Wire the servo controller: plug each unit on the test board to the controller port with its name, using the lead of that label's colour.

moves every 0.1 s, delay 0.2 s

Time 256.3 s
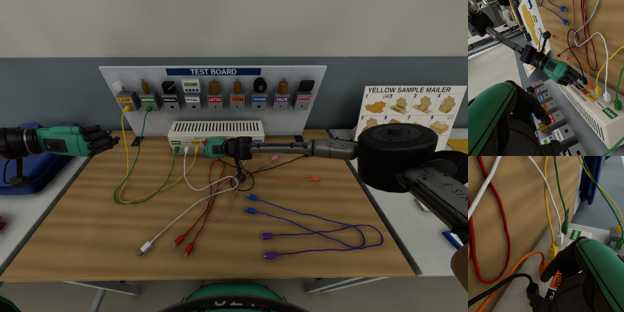C547 R481623375497561579401508490011t517529624i516565625m507545563r490543556l478542551e568553300 L409582344528538588406493533012t516472624i515434625m507457574r490460566l478461559e379566229 E500543

R498487458501505500500m500499507r500500504l501499505e522513490
R499488458501506501500m500500504r500499503e518512491
R499490464501505501500m500501504r500500502l500500502
R499494479m500500502r500500502l500500502
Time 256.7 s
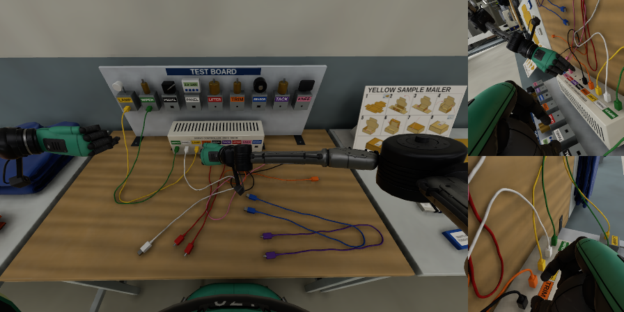C547 R481617360501561580400508495011t516528624i516565625m507543570r490541562l479539556e578556297 L409581344528537588406493533012t516472624i515434625m507457574r490460566l478461559e379566229 E500543

Rm500500502r500500502
Rm500500502r500500502l500500502
hold
R501500499t500498500i500502500r500499501
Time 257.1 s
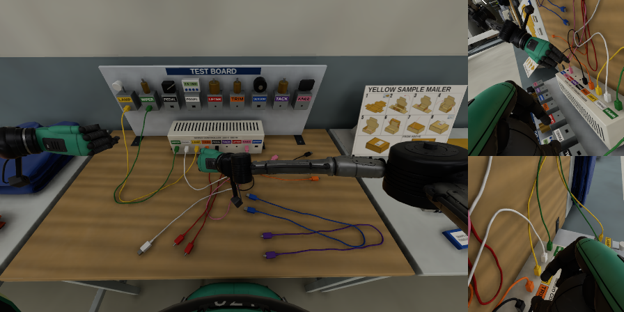C547 R481614352503560580400507499012t515528624i516565625m507544572r490541564l478539558e581558295 L409581344528537588406493533012t516472624i515434625m507457574r490460566l478461559e379566229 E500543

R507500495500495500500
R513501492500490500500
R518501490500486500500
R521501487500483500500
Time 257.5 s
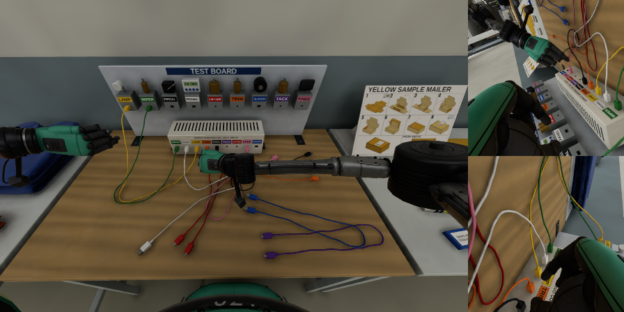C547 R483615351499560580400507494014t515526624i516567625m507544574r490540566l478539560e583557294 L409581344528537588406493533012t516472624i515434625m507457574r490460566l478461559e379566229 E500543

R523501487500482501500
R523502487500482501500
R523501486500482500500
R523501487500482500500
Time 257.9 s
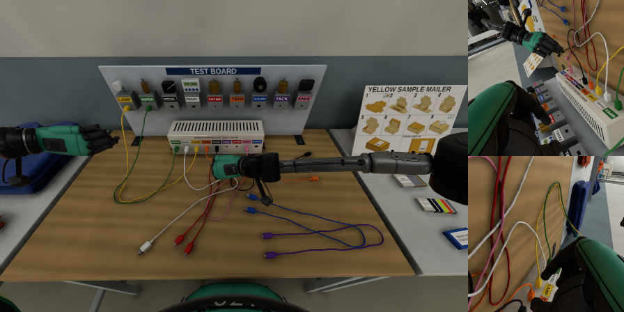C547 R491615346479559578405506469015t515526624i516567625m507544574r490540566l478539560e594550291 L409581344528537588406493533012t516472624i515434625m507457574r490460566l478461559e379566229 E500543

R523501488500482500500
R524501488500482500500
R524501488500482500500
R523502488500482500500
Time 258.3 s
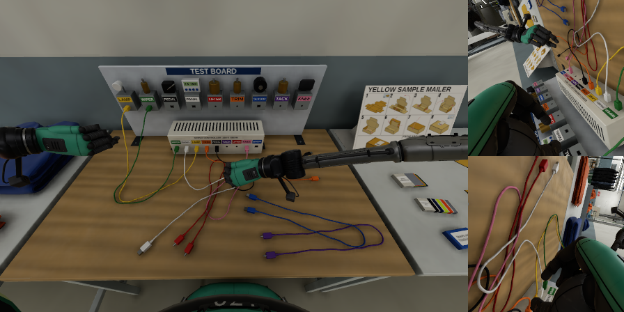C547 R500616339459558570417507445015t515526624i516567625m507544574r490540566l478539560e599537289 L409581344528537588406493533012t516472624i515434625m507457574r490460566l478461559e379566229 E500543

R522502488500482500500e503488497
R522501488500482500500e503494497
R523501488500482499500e506498495
R522501488500481499500e505502496
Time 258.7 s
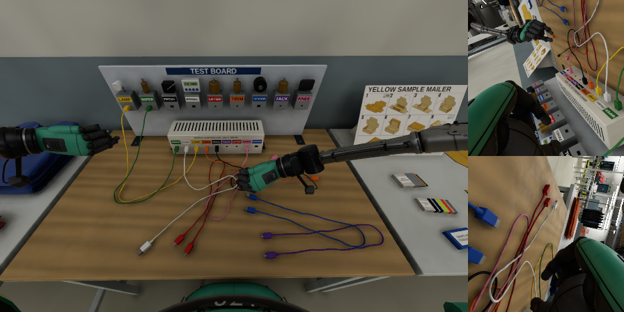C547 R509616333441558557434507425015t515526624i516567625m507544574r490540566l478539560e601529288 L409581344528537588406493533012t516472624i515434625m507457574r490460566l478461559e379566229 E500543

R521504489500482499500e503506498
R518506491500484500500e502509499
R513513493500488500500e501516500
R509520495500493500500e500519500
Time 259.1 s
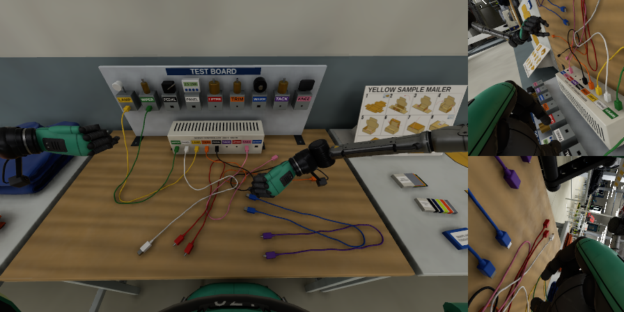C547 R518617328429558540456507411015t515526624i516567625m507544574r490540566l478539560e603530286 L409581344528537588406493533012t516472624i515434625m507457574r490460566l478461559e379566229 E500543

R504523498e499521500
R501523499e498521500
R500515499e499514500
hold
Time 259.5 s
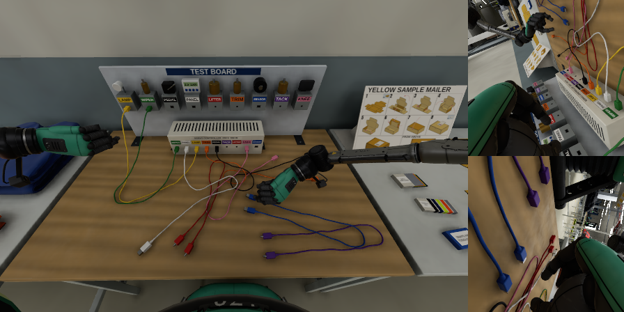C547 R521626326425558533464507407015t515526624i516567625m507544574r490540566l478539560e604538286 L409581344528537588406493533012t516472624i515434625m507457574r490460566l478461559e379566229 E500543

hold
R500499500
R500501500500500499500
R502506503499500498500e497505502
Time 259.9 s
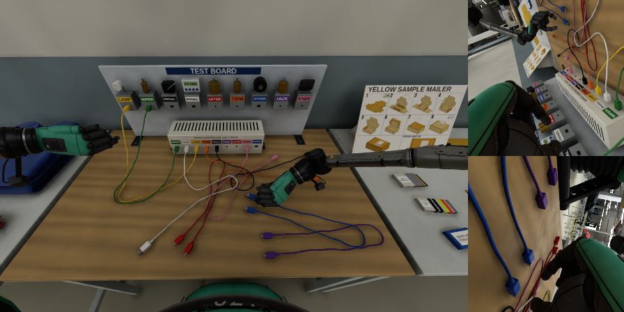C547 R521628325425558533464507407015t515526624i516567625m507544574r490540566l478539560e603541286 L409581344528537588406493533012t516472624i515434625m507457574r490460566l478461559e379566229 E500543

R502511507498500497500e495510502
R501514506499500497500
R499515505
R497515503500500499500
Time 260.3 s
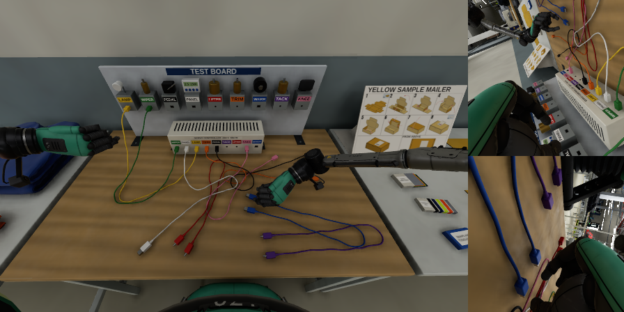C547 R522632327427561532464507407015t515526624i516567625m507544574r490540566l478539560e602544286 L409581344528537588406493533012t516472624i515434625m507457574r490460566l478461559e379566229 E500543

R497514502
R498509501
hold
hold
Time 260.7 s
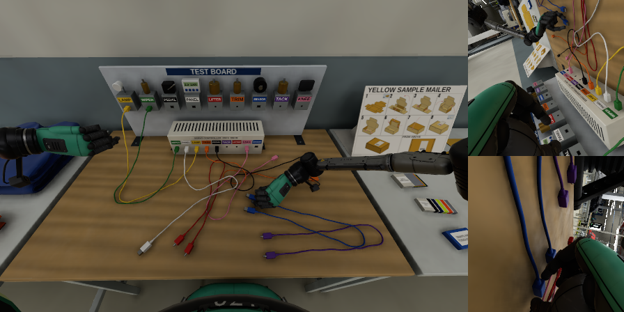C547 R521638329428562532464507407015t515526624i516567625m507544574r490540566l478539560e599548288 L409581344528538588406493533012t516472624i515434625m507457574r490460566l478461559e379566229 E500543

Rt500502500i500498500
R501500500500501500500t500505500i500496500
Ri500496500
R500500500t499504500i500495500
Rt499503500i500496500
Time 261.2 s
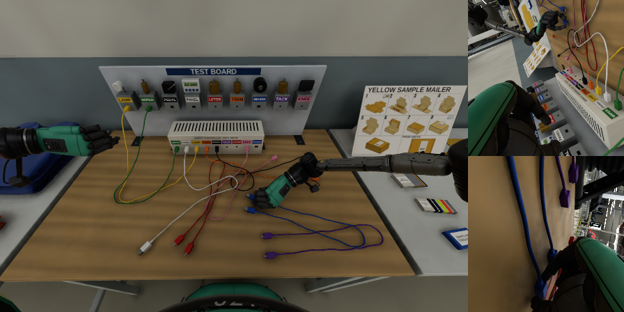C547 R521638329428562532464507407012t515528624i515566625m507544574r490540566l478539560e598548288 L409581344528537588406493533012t516472624i515434625m507457574r490460566l478461559e379566229 E500543

Rt500507498i501492498l501500499
Rt502519494i503480493m500499497r500501498l501500497
Rm500500497r500500497
Rt501510497i502489496m500500497r500500497l501500497
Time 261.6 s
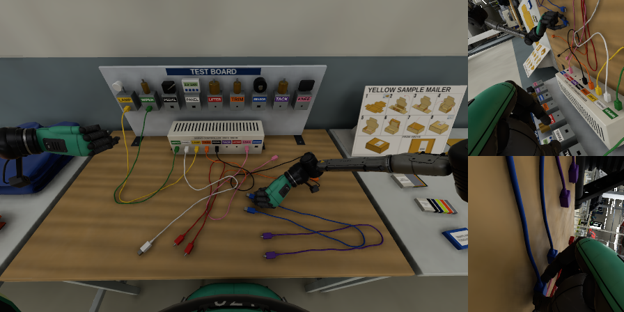C547 R521638329428561533464507407004t515533624i516561625m507544574r490540566l479539559e598548288 L409581344528537588406493533012t516472624i515434625m507457574r490460566l478461559e379566229 E500543

R500499500t501509497i501491497m500500497r500500497l501500498
R500494500t501508498i501492498m500500497r500500497l500500498
R500488500t501508498i501493498m500500497r500500497l500500498
R500483500t501507498m500500497r500500497l500500498
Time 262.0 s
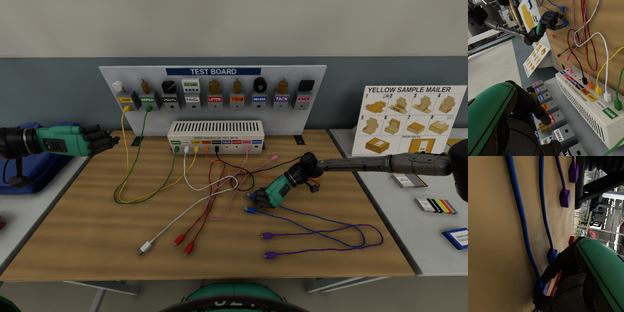C547 R521638328428562533464507407003t515534624i516560625m507544569r490540562l479539556e598548288 L409581344528537588406493533012t516472624i515434625m507457574r490460566l478461559e379566229 E500543

R500480499t501506499i501493498m500500497r500501497l500501498
R500480499t501505499i501494498m500500497
R500483500t501505499i501495499l500501499
R500490500t501504499i501496499r499502500
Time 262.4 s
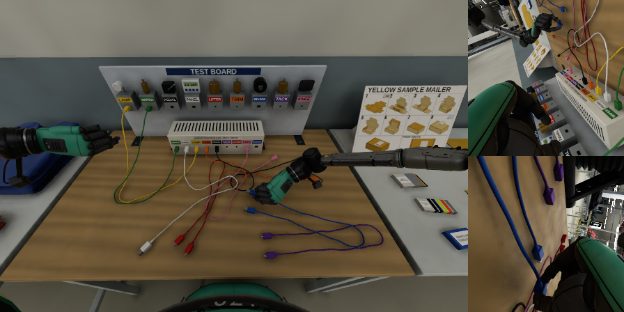C547 R521632328428562533463507407004t515533624i516560625m507544566r490540558l479540553e601544287 L409581344528537588406493533012t516472624i515434625m507457574r490460566l478461559e379566229 E500543

Rt500504499i500497499m499500501l500500501
Rt500503499i500497499m499500502r500501502
Rm500500503
R500499501500501500500t501505499i501495499r500499502l501500501
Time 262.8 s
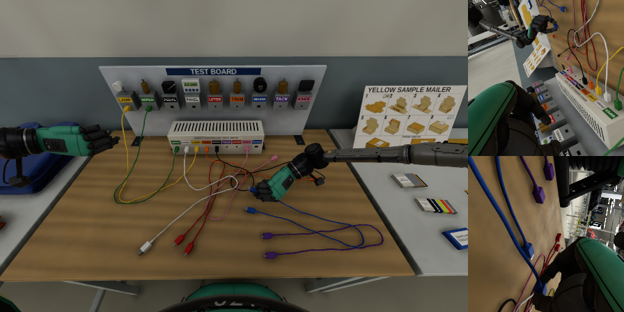C547 R521627328428562533464507407004t515533624i516561625m506544565r490542558l478541553e603541286 L409581344528537588406493533012t516472624i515434625m507457574r490460566l478461559e379566229 E500543

R501498503500505500500t501510497i502490497
R501496506500510501500t501515495i502485494m500500499r500500499l500500499
R501494509500515501500i502485494m500500497r500501497l500501498
R502494511500518501500t502516495i503484494
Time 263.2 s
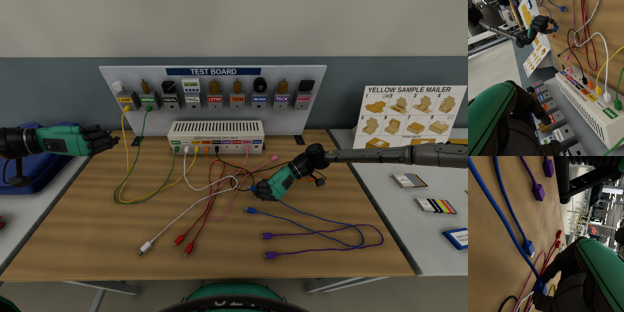C547 R521627330430562536459507409003t515534624i516560625m507544567r490541560l479540554e603541286 L409581344528538588406493533012t516472624i515434625m507457574r490460566l478461559e379566229 E500543

R502493511499519501500m500501498r500501498l500501498
R501493511499519501500m500501498
R501492512500519501500r500501499
R501493512500519501500
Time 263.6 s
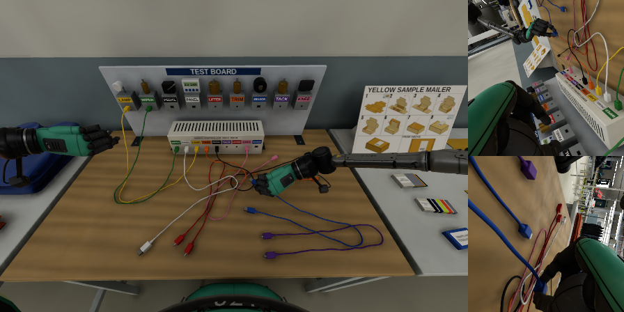C547 R522624335441561553436505423003t515534624i517560625m507545564r490543557l478542551e608541281 L409581344528537588406493533012t516472624i515434625m507457574r490460566l478461559e379566229 E500543

R501493511499518501500
R501493511499518500500
R501492512500519500500
R501493512500519501500
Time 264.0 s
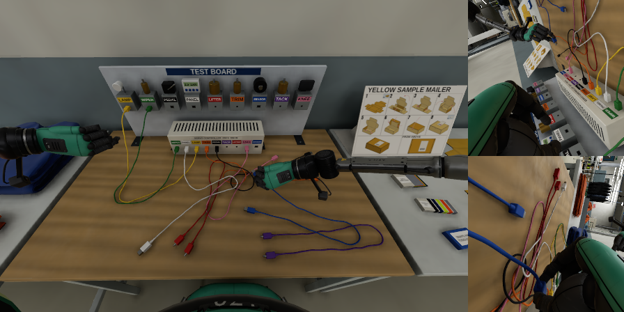C547 R523621341457561567417504444003t515534624i517560625m507545563r490543556l478542551e611540278 L409581344528537588406493533012t516472624i515434625m507457574r490460566l478461559e379566229 E500543

R501493512499519501500
R500493512499519501500
R500493513500519501500
R500495513499518500500t503518494i502483494
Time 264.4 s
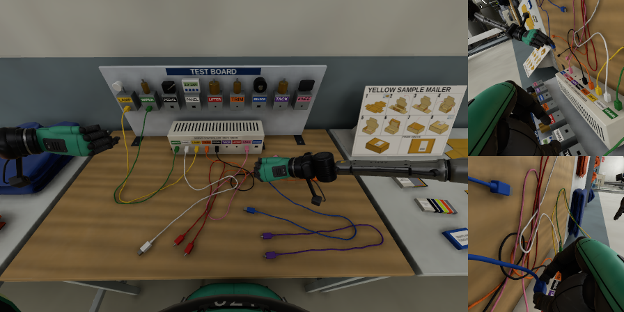C547 R524618347478562575405503470003t515534624i517560625m507545563r490543556l478542551e613540276 L409581344528537588406493533012t516472624i515434625m507457574r490460566l478461559e379566229 E500543

R500497515499516500500t503516495i501485495
R500500520500513500500
R501508529500508500500i502484494
R501515536500503500500t502517494i503482493
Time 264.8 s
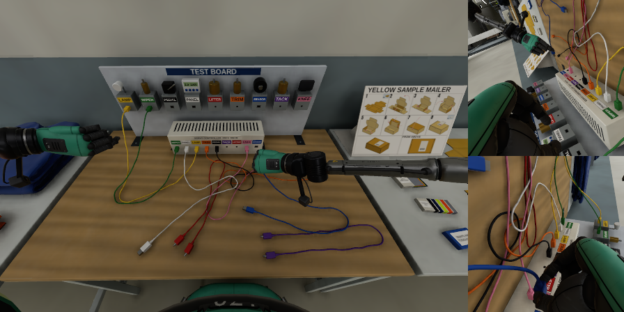C547 R525617353497563578400502495003t515535624i516560625m507545563r490543556l478542551e611542278 L409581344528537588406493533012t516472624i515434625m507457574r490460566l478461559e379566229 E500543

R500517536
R500517532t503520492i504479491
R500515525t503524490i504476489
R500513518t504527488i505473487
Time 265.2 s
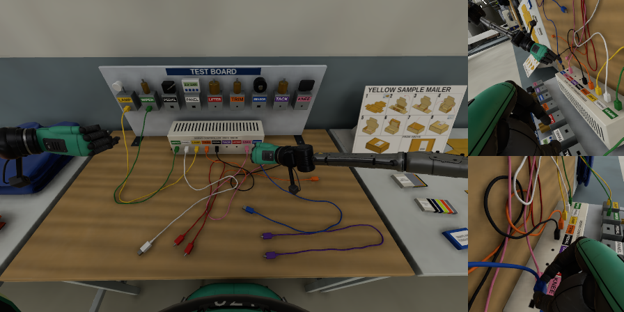C547 R525623368501563578400502500003t515535624i516560625m507545563r490543556l478542551e604546284 L409581344528538588406493533012t516472624i515434625m507457574r490460566l478461559e379566229 E500543

R500507509t504525489i503474488
Rt504517494i499481492m500500499r499500499
R500499500t505514495i502484494
Rt504515495i503485495
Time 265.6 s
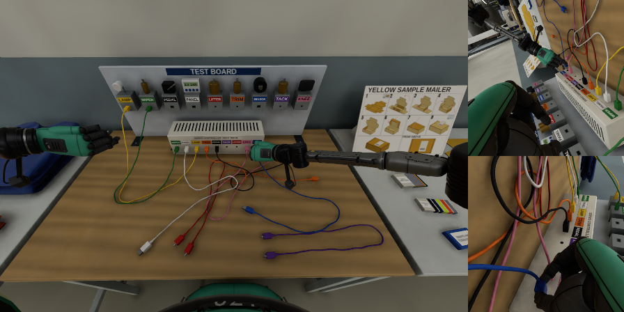C547 R525627375501563578400502499002t514535624i516559625m507545563r490543556l478542551e598551287 L409581344528538588406493533012t516472624i515434625m507457574r490460566l478461559e379566229 E500543

R500500500500500501500
R500500502499501503500
R501500505499501505500
R501500506499500504500
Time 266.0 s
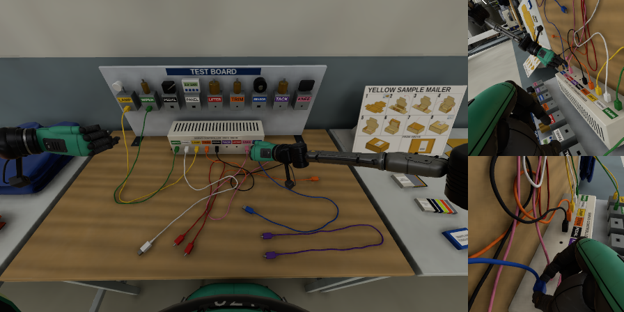C547 R525627375500563578400501500003t516534624i517560625m507545562r489543556l478542551e599551287 L409581344528537588406493533012t516472624i515434625m507457574r490460566l478461559e379566229 E500543

R501500507
R500499506
R501500505
R500498503500500499500
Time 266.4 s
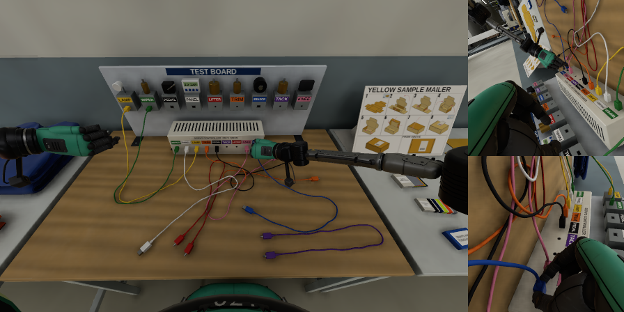C547 R525627377498564577400496500003t516534624i517560625m507545562r489543556l478542551e598553287 L409581344528537588406493533012t516472624i515434625m507457574r490460566l478461559e379566229 E500543

R501497503t502517494i502483493m500500501
R501500503t502521492i503479491
R501503503t502524490i503476489
R501501503501499499500t503528488i503473487
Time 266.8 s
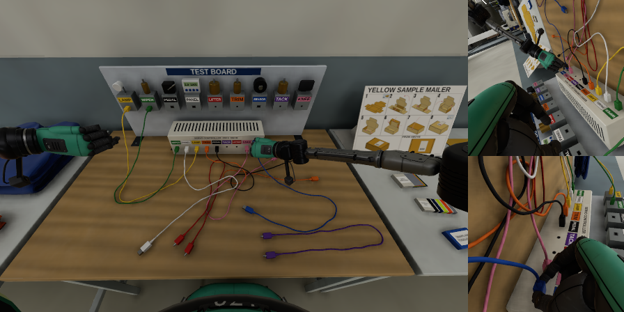C547 R525627378498564577400497500003t517534624i517560625m507545562r489543556l478542551e597552289 L409581344528537588406493533012t516472624i515434625m507457574r490460566l478461559e379566229 E500543

R500497503t503531486i502470485
R500498504t504533483i504467482
R501500504i506468483
hold
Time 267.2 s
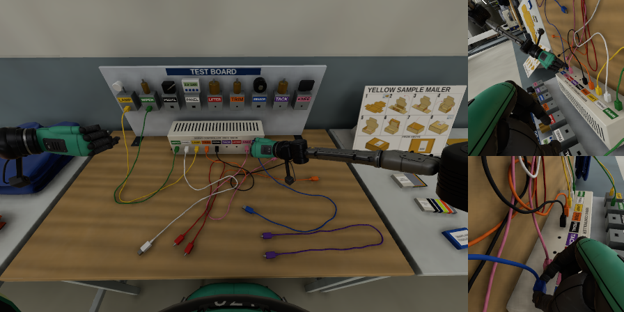C547 R525627379498564577400498499002t516535624i516559625m507545563r489543556l478542551e597552289 L409581344528537588406493533012t516472624i515434625m507457574r490460566l478461559e379566229 E500543

Rt504533484
hold
hold
R502502506500498497500
R504503508500496495500
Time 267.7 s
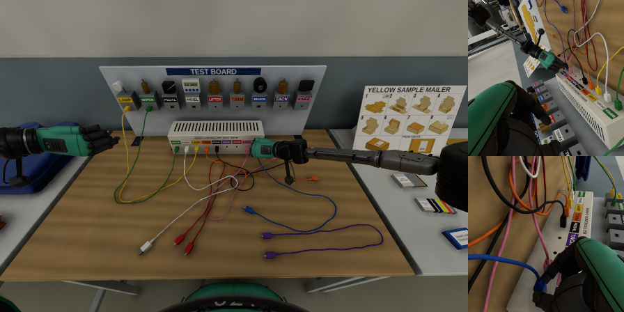C547 R525627379498564577400498499002t516535623i516559625m507545563r489543556l478542551e596552289 L409581344528537588406493533012t516472624i515434625m507457574r490460566l478461559e379566229 E500543

R504498509500496495500
R504495509
R504499509501499498500
R504503508
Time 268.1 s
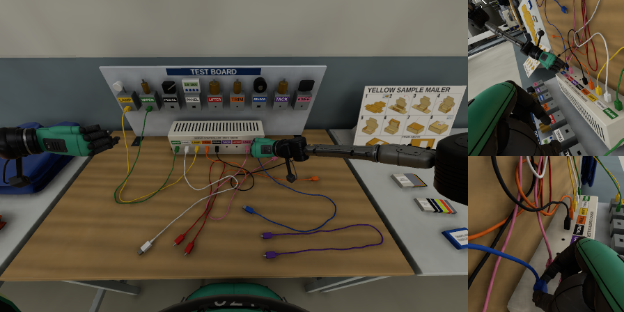C547 R525628380497564577400503494002t517535623i516559625m507545563r489543556l478542551e594549292 L409581344528537588406493533012t516472624i515434625m507457574r490460566l478461559e379566230 E500543

R504500508
R504496507
R503498507
R503501507t502532484
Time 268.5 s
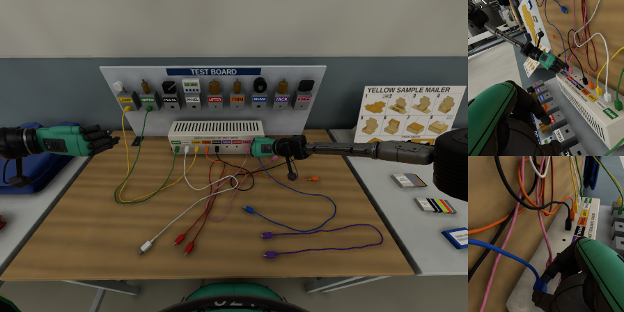C547 R525628380497564577400504492002t517535623i516559625m507545563r489543556l478542551e594548292 L409581344528537588406493533012t516472624i515434625m507457574r490460566l478461559e379566230 E500543

hold
hold
hold
R503502508501502499500
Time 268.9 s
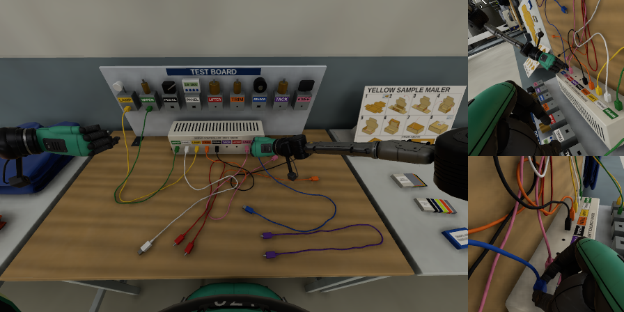C547 R525627380497564577400504492002t517535623i516559625m507545563r489543556l478542551e594548292 L409581344528537588406493533012t516472624i515434625m507457574r490460566l478461559e379566230 E500543

hold
R504499508
R504497509
R504499509
